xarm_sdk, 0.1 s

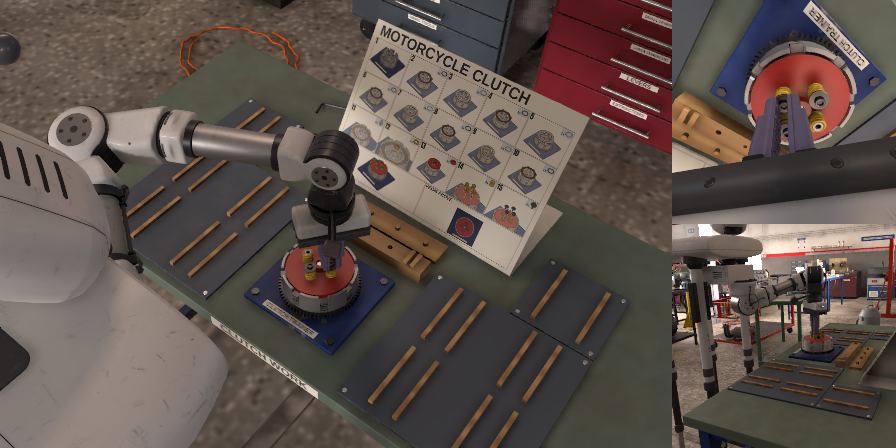R 599 -24 98, 0 0 -100, -79 61 0, 9. Base. Camera 34 -474 1026, 51 40 -76, 62 -79 0
arm.set_servo_cartesian([598.5, -24.4, 97.8, 179.7, 0.0, -127.4])
arm.set_gripper_position(66)
base.move(0.0, 0.0, 0.0)

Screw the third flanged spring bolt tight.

arm.set_servo_cartesian([598.1, -24.6, 87.3, 179.5, -0.4, -156.4])
arm.set_gripper_position(0)
base.move(0.0, -0.1, 0.0)
